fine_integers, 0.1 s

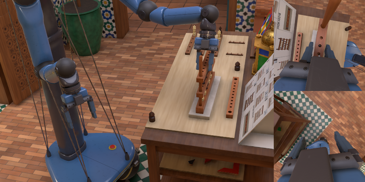R 417 -358 967, 27 -11 -96, -39 -92 0, 94. L 732 83 1055, 13 -48 -86, -97 -26 0, 40. Base. Camera 1334 -1190 1890, -50 66 -55, 83 56 -8
41671,-35809,96741,29887,-6137,4480,9400,73193,8281,105518,21930,-16793,5930,3969,0,0,0

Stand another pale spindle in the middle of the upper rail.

41653,-35802,96759,29886,-6136,4484,9400,73152,8348,105980,21946,-16806,5925,3969,-14,8,3
